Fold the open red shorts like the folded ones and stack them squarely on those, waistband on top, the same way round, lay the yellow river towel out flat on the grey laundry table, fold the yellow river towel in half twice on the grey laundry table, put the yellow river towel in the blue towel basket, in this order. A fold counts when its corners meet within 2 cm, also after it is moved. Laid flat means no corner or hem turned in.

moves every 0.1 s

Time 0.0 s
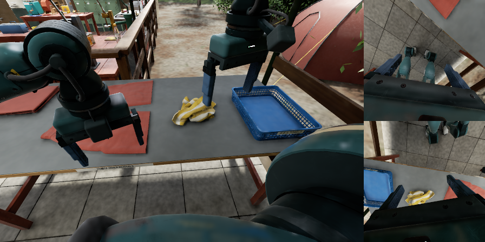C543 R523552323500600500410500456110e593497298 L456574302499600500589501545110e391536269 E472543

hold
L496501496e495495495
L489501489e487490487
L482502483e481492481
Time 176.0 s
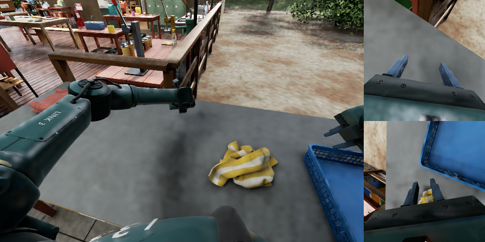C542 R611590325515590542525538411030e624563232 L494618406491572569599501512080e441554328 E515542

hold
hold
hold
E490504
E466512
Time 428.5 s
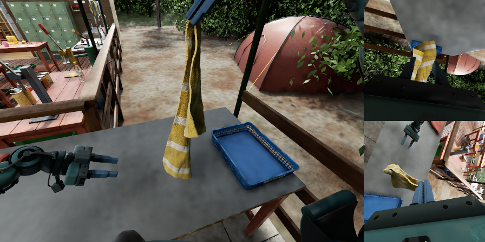C538 R500508338440576527435435540003e586519313 L441611326581553524471500596044e369569245 E482538

R500502499509489493500
R500501499508489494500
R501502499508489494500
R501502499508489494500
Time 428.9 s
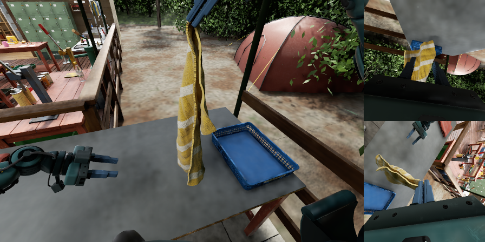C538 R501509338444578527423439518003e585519314 L441611326581553524471500596044e369569245 E482538

R500502498508489494500
R500501498508490494500
R500502498508490494500
R500502499508491495500e500497499
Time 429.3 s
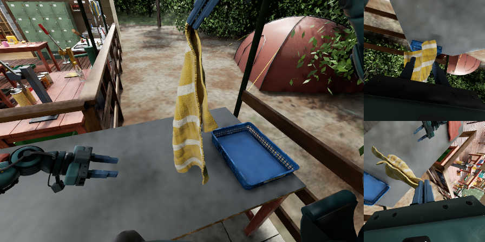C538 R501510337447580528417444502003e583518314 L441611326581553524471500596044e369569245 E482538

R500502499507491495500
R501501499507491495500
R500501499507492495500
R500501499507492496500
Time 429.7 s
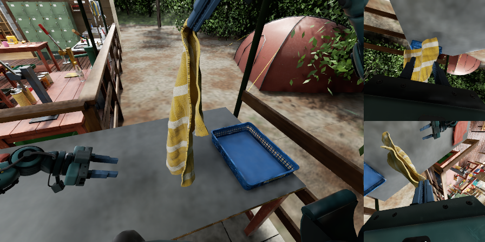C538 R501511337449581529414451486003e583518314 L441612326581553524471500596044e369569245 E482538

R500501499506492496500
R501501499505493496500
R500501499505494496500
R500501499505494496500
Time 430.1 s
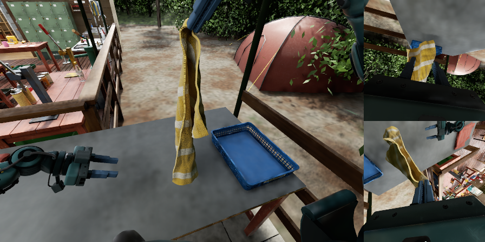C538 R501511337451582531413459472003e583518315 L441612326581553524471500596044e369569245 E482538

R500501499505494497500
R500500500504495497500
hold
R500500500
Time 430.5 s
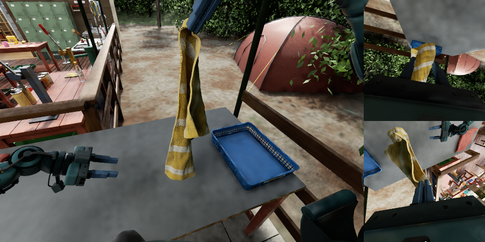C538 R501511337452582532414463465003e582518315 L441612326581553524471500596044e369569245 E482538

hold
hold
hold
hold
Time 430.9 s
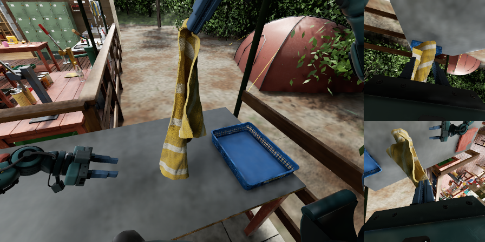C538 R501512336452582532414463465003e582518315 L441612326581553524471500596044e369569245 E482538

hold
hold
hold
hold
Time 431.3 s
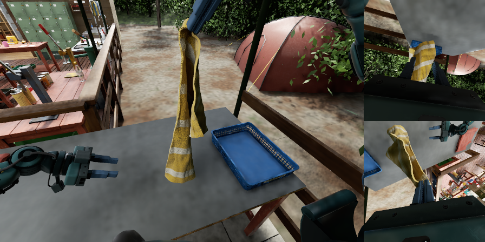C538 R501512336452582531414463465003e582518315 L441612326581553524471500596044e369569245 E482538

hold
hold
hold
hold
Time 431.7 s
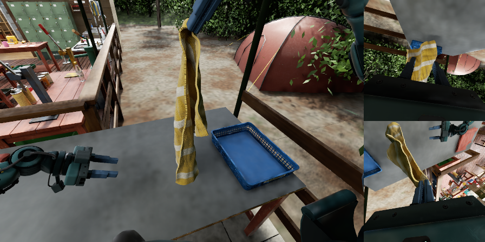C538 R501512336452582531414463465003e582518315 L441612326581553524471500596044e369569245 E482538

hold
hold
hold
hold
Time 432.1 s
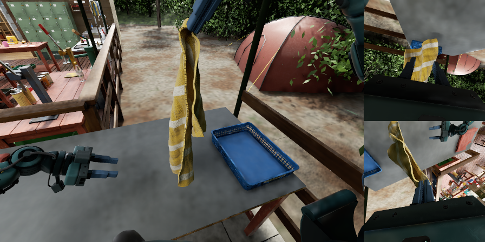C538 R501512336452582531414463465003e582518315 L441612326581553524471500596044e369569245 E482538

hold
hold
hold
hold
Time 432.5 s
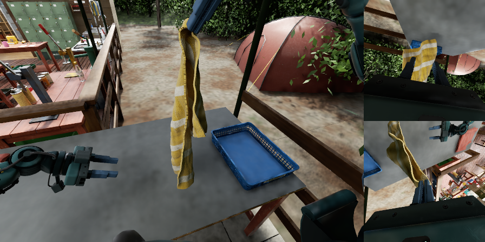C538 R501512336452582531414463465003e582518315 L441612326581553524471500596044e369569245 E482538

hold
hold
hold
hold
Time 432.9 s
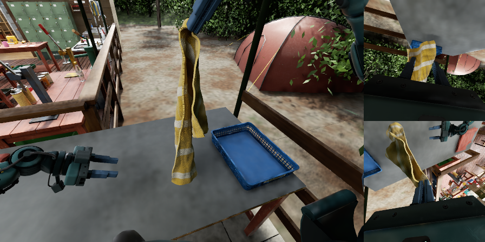C538 R501512336452582531414463465003e582518315 L441612326581553524471500596044e369569245 E482538

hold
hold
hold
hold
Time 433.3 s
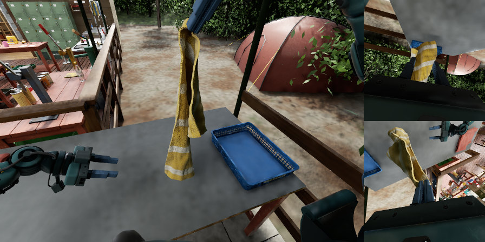C538 R501512336452582531414463465003e582518315 L441612326581553524471500596044e369569245 E482538

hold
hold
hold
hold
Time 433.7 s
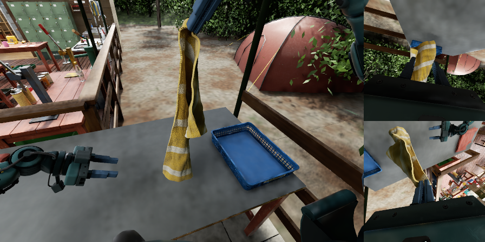C538 R501512336452582531414463465003e582518315 L441612326581553524471500596044e369569245 E482538

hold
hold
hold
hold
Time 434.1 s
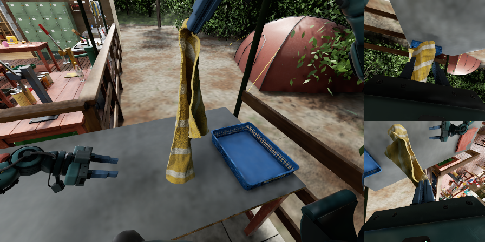C538 R501512336452582531414463465003e582518315 L441612326581553524471500596044e369569245 E482538

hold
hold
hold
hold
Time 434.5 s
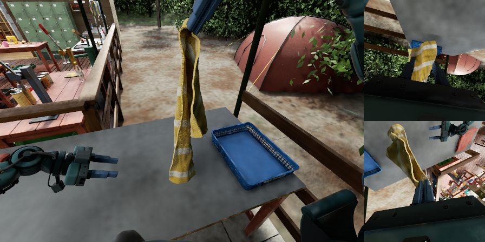C538 R501512336452582531414463465003e582518315 L441612326581553524471500596044e369569245 E482538

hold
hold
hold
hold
